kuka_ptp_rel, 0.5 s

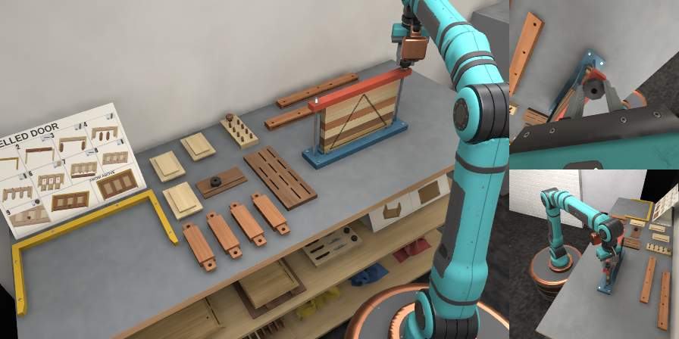R joints 22 8 80 0 92 -169, 689 -247 266, 0 0 -100, -54 -84 0, 34. Base. Camera -309 616 915, 72 -22 -66, -35 -93 -8

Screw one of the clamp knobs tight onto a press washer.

PTP_REL {A1 -0.03, A2 0.00, A3 -0.09, A4 -0.07, A5 0.03, A6 44.20}
GRIP(0.0)
